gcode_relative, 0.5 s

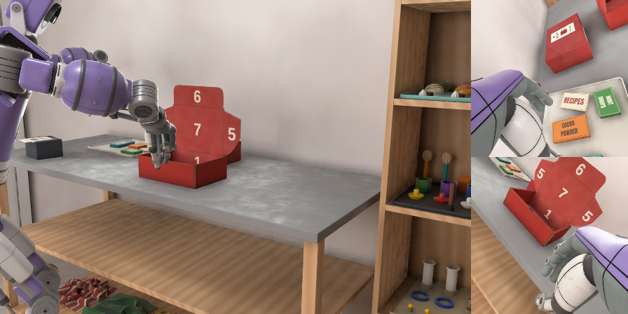R 404 -401 153, 9 15 -99, 52 84 17, 24, tips 15 27 124, 24 67 125, 6 66 125, -10 41 66. L 422 578 201, 0 0 -100, -84 55 0, 78, tips 15 0 124, 24 -93 126, 6 -93 125, -10 -41 66. Base. Camera 167 -1618 433, 34 92 -21, 94 -34 1

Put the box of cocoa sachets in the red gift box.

T1 G91 G1 X0.0 Y0.0 Z0.0 A0.0 B0.0 C0.0 S23.4
T2 G91 G1 X52.7 Y-18.8 Z-63.2 A9.2 B-7.6 C-12.2 S83.9
T2 M100 (thumb) -0.1 3.1 0.0
T2 M100 (index) 0.1 -3.3 0.1
T2 M100 (middle) 0.0 -2.8 0.0
